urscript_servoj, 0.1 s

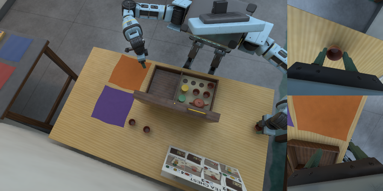R joints 149 68 -104 116 -72 94 102, 438 -331 136, -5 7 -100, -82 -58 0, 87. L joints 106 76 -70 90 90 -90 -61, 495 512 35, 3 -8 -100, 96 27 1, 51. Torso joints 315. Base. Camera 962 108 1222, -25 -27 -93, -49 86 -11
servoj([2.6087, 1.1867, -1.8200, 2.0168, -1.2542, 1.6387, 1.7829]) # right
rq_move(54) # right
servoj([1.8470, 1.3341, -1.2205, 1.5750, 1.5745, -1.5775, -1.0649]) # left
rq_move(137) # left
set_torso([0.315])
set_base([0.000, 0.000, 0.0000])

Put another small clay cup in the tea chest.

rq_move(141) # left
